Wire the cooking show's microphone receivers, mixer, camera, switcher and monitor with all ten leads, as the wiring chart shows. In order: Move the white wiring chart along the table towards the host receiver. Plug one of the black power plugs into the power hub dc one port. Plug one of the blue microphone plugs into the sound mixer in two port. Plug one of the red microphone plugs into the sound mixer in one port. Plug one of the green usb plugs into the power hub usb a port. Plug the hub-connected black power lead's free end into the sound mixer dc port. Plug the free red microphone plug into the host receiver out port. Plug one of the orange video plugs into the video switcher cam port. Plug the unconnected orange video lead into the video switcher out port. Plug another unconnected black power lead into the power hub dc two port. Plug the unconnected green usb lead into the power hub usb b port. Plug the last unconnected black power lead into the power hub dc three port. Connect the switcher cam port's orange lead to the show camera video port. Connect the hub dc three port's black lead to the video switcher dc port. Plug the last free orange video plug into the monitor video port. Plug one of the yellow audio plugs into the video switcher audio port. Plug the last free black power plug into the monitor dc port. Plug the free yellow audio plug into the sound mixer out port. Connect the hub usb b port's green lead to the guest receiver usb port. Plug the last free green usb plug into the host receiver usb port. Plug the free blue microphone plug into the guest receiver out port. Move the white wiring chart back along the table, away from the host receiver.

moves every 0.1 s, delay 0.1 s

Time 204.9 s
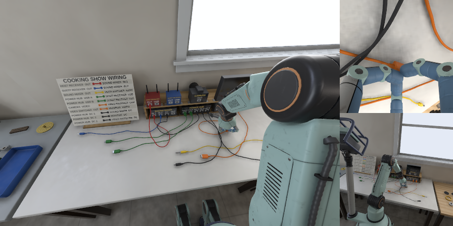C544 R587640356537592514586461532008t500506625i513508633m487508633e553521287 E492545

Rt500514486
Rt500513485
Rt500511486
Rt500508489
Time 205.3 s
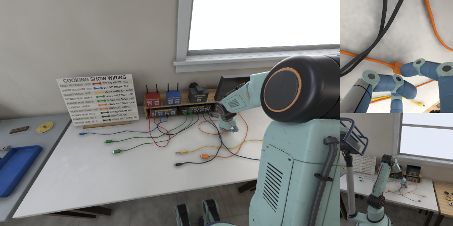C544 R587640356537592514586461532019t500524607i513508633m487508633e553521287 E492545

hold
hold
R499501500500501500500
R497502500500503500500
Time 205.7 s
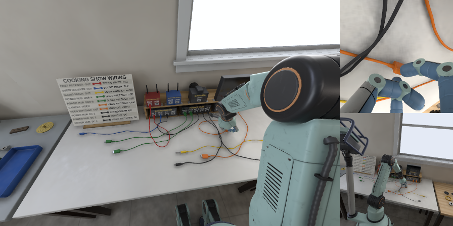C544 R587640356537592513586461531022t500528601i513508633m487508633e553521287 E492545

R496503499500503500500t500500501
R496504499500503501500
R496504499500503501500
R496504499500503500500t500500498
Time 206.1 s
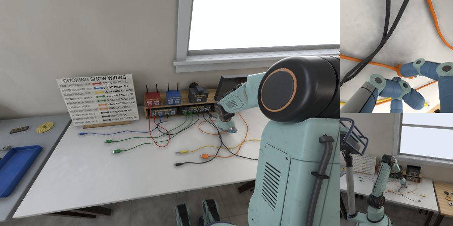C544 R586642356537592512588461527022t500528602i513508633m487508632e553522288 E492545

R496503499500503500500t500500497
R497504499500502500500
R499505500500501500500
R500506500
